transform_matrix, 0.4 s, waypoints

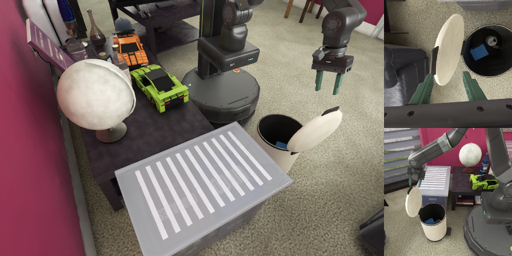R 676 -39 665, 31 1 -95, -94 -14 -31, 51. Camera 998 -785 1137, -59 34 -73, 48 88 2
matrix: 0.140 -0.939 0.313 0.676 -0.990 -0.142 0.014 -0.039 0.032 -0.312 -0.950 0.665; gripper: 0.051

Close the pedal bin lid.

matrix: -0.072 -0.936 0.345 0.727 -0.997 0.080 0.008 -0.044 -0.035 -0.343 -0.939 0.645; gripper: 0.048
